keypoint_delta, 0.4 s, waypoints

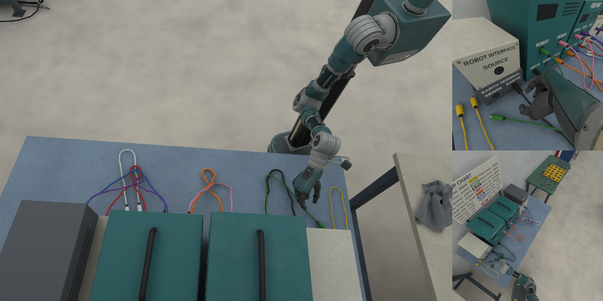R 374 975 341, 28 84 -47, -85 0 -52, 18, tips 15 24 124, 15 70 125, 6 43 74, -10 40 66, -21 39 59. Base. Camera 1108, 7 87 49, 100 -8 0

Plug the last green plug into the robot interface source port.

R542549489509499511522500508t500500500i500500500m500501500r500500500l501500499 B500500501
